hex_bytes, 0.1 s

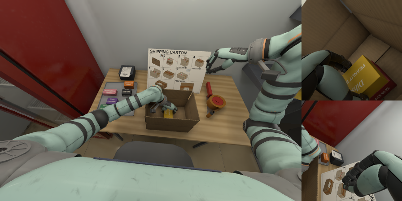R 223 259 305, -20 97 17, -74 -26 62, 0, tips 10 35 104, 18 41 105, 3 42 105. L 110 583 290, 0 100 0, -100 0 8, 50, tips 12 -8 104, 18 -70 105, 3 -72 105. Base. Camera 646, 0 84 55, 100 0 0

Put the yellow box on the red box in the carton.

800800800800800800FFF8008008008008008008008008008008008008008008004EE7FB8298008017DA8018007D5801800800800
